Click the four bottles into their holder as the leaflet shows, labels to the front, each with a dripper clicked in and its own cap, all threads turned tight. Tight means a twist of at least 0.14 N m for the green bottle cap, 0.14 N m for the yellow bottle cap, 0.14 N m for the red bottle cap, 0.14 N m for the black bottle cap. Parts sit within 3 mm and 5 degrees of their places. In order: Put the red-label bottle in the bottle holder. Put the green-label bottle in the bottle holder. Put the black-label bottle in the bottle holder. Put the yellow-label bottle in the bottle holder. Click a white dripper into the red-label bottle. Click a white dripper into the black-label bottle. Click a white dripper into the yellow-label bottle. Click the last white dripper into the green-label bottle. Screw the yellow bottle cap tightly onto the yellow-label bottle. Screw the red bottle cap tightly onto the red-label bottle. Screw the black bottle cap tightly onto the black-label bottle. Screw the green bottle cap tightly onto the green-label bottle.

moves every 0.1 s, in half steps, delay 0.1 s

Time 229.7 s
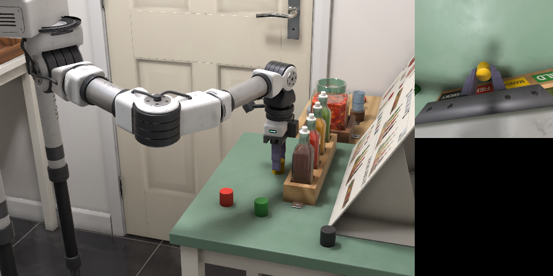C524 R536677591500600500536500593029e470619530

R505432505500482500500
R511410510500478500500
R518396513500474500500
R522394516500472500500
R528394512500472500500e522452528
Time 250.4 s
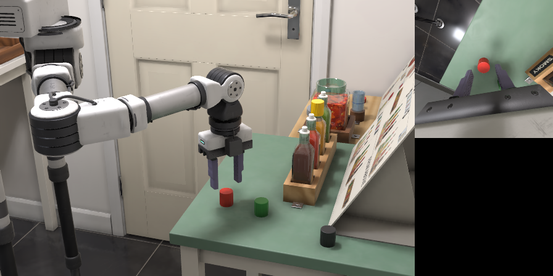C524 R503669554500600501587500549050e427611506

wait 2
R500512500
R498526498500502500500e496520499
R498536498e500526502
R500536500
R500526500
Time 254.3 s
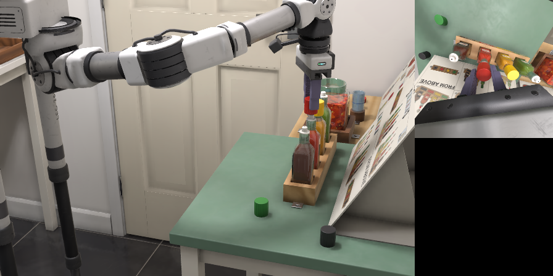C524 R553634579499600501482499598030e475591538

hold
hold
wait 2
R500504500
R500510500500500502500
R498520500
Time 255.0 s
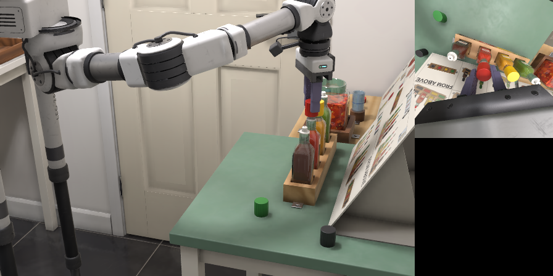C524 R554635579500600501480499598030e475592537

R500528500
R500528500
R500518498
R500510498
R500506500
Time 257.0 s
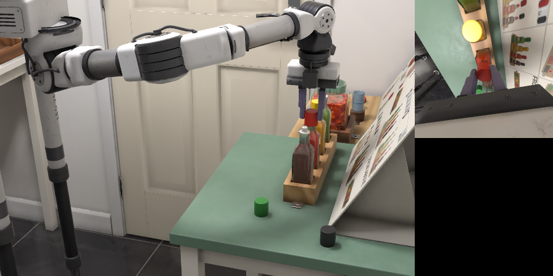C524 R554641579499600501590501457030e474589537

R500504500500616500500
R500504500500616500500
R500504500500614502500
R500504500500614502500
R500504500500616500500
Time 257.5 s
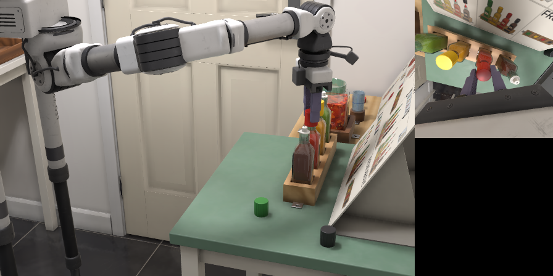C524 R553641579499600501511501401030e474585538

R500504500500616500500
R500504500500616500500
R500504500500614500500
R500504500500614500500e498492502
R500504500500616500500e500504498
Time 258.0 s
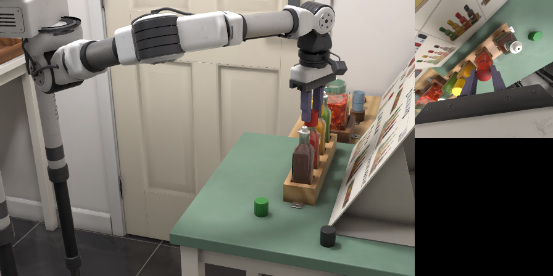C524 R553641579499600500421500438030e473580540

R500504500500616500500
R500504500500616500500e500500500
R500504500500616500500e500504498
R500504500500616500500
R500502500500608500510
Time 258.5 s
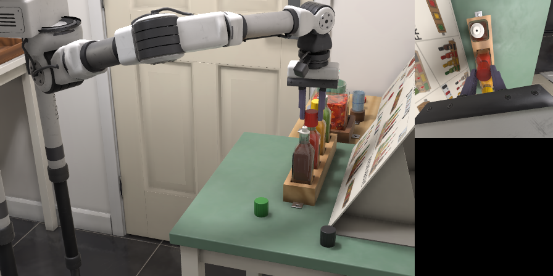C524 R553641579499600500406499535030e473580540

R500502500500570500500
hold
hold
R500502500500500500500
hold
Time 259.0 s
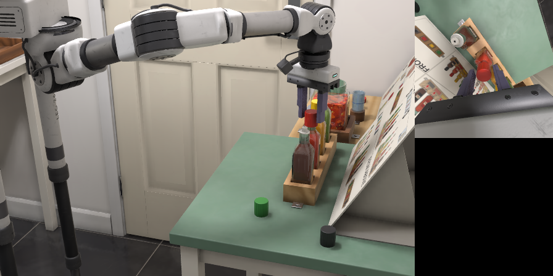C524 R553641579499600500428499569040e473578540

R500500500500492500500
R500500500500454500500
R500500500500412500500
R500500500500388500500
R500500500500384500500
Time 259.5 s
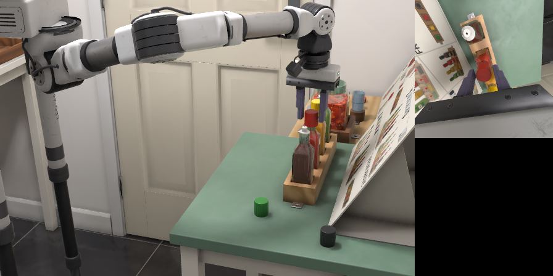C524 R553641579499600501406499534040e473580540

R500500500500384500500
R500500500500382500500
R500500500500382500500
R500502500500382500500
R500500500500384500500
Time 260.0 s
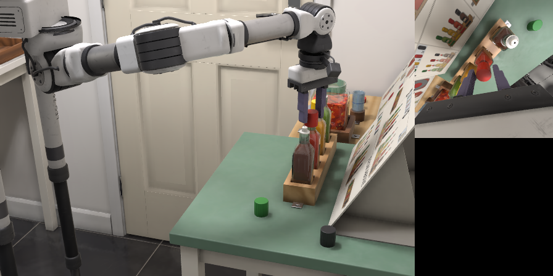C524 R553641579499600500423500436040e474585538

R500500500500384500500
R500500500500384500500
R500500500502382500500
R500502500502382500500
R500502500500382500500
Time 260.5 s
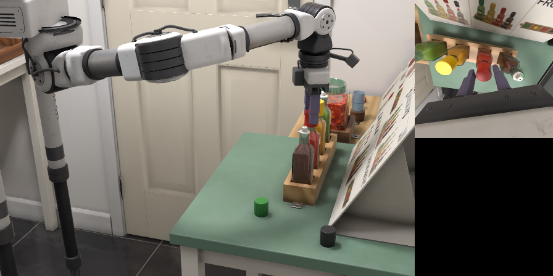C524 R553641579499600501517501401040e474589537

R500500500500384500500
R500500500500384500500
R500500500500384498500
R500500500500382500500
R500500500500382500500
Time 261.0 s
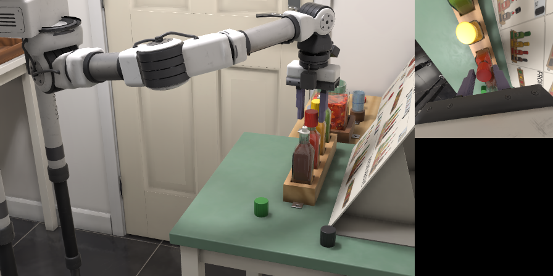C524 R553641579500600501594501465040e475592537

R500500500502390500500e502516498
R500500500502430500500
R500500500500472500500
hold
R500500500500500500460
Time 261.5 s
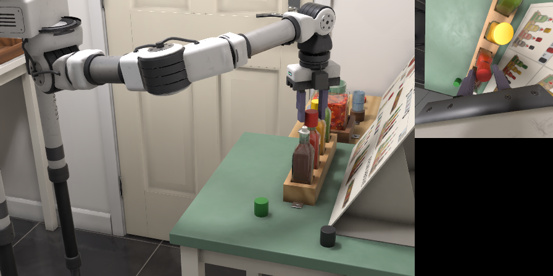C524 R553641579499600501596500527040e475595537

hold
hold
hold
hold
hold
R500500500500508500500
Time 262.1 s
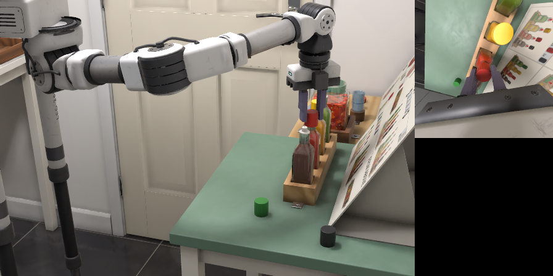C524 R554641579499600501596501527030e475595537

R500500500500546500500
R500500500500590500500
R500500500500612500500
R500500500500616500500
R500500500500616502500
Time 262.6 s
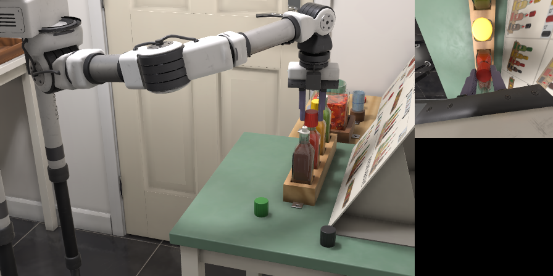C524 R554641579499600501597501475030e475593537

R500500500500618502500
R500500500500618502500
R500500500500618502500
R500500500500618502500
R500500500500618502500
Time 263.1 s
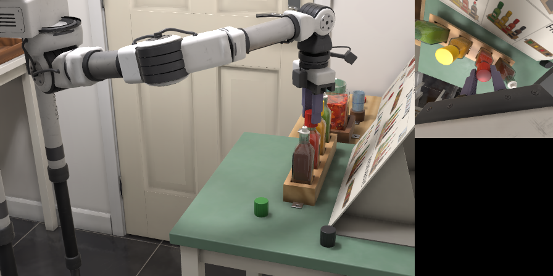C524 R554642579499600501527501404030e474590537

R500500500500616502500
R500500500500616500500e500492502
R500500500500618500500
R500500500500618502500
R500500500500616502500
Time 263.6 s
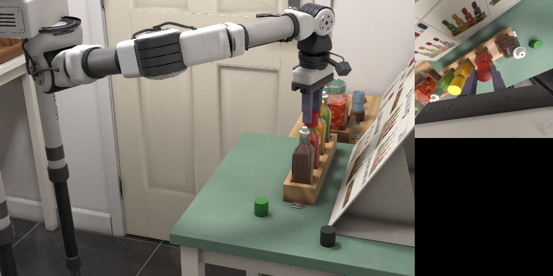C524 R554642579499600501431500428030e474587538

R500500500500616500500
R500500500500618500500
R500500500500618502500
R500500500500618502500
R500500500500610500500
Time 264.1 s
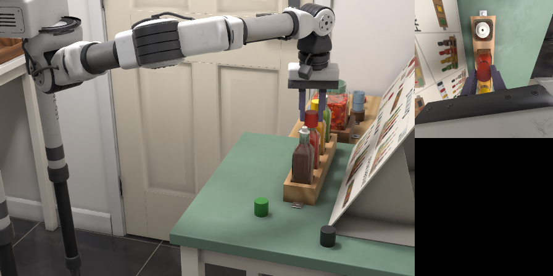C524 R553642579499600501403499524030e473582539

R500500500500570500500
R500500500500528500500
hold
hold
R500500500500500500510
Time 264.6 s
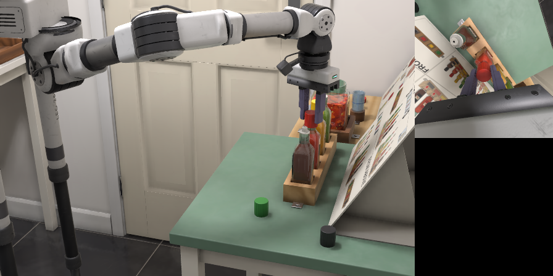C524 R553642579499600501428499569030e473579540

hold
hold
hold
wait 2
R500500500500492500500
R500500500500454500500
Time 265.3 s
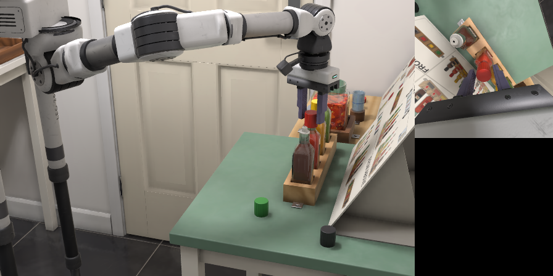C524 R553642579499600501428499569040e473579540

R500500500500410500500
R500500500500388500500
R500500500500384500500
R500500500500384500500
R500500500500382500500
